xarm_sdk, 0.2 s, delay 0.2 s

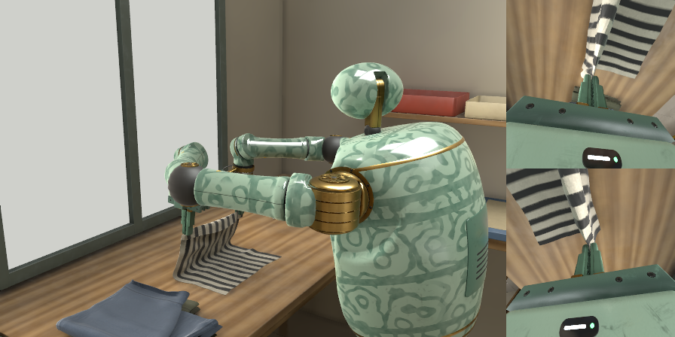R 627 -186 131, 11 0 -99, 99 1 11, 2. L 622 77 149, 10 0 -99, -99 -2 -10, 2. Base. Camera -304 1156 685, 53 -81 -25, -84 -55 -1
right.set_servo_cartesian([627.4, -185.8, 130.8, 173.5, 0.2, 90.8])
right.set_gripper_position(19)
left.set_servo_cartesian([622.2, 77.5, 148.8, -174.0, 0.1, -89.1])
left.set_gripper_position(15)
base.move(0.0, 0.0, 0.0)

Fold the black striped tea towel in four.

right.set_servo_cartesian([593.2, -186.6, 99.0, 167.7, -0.1, 90.7])
right.set_gripper_position(0)
left.set_servo_cartesian([581.7, 76.3, 114.6, -168.1, 0.0, -89.3])
left.set_gripper_position(0)
base.move(-0.1, -0.1, 0.0)
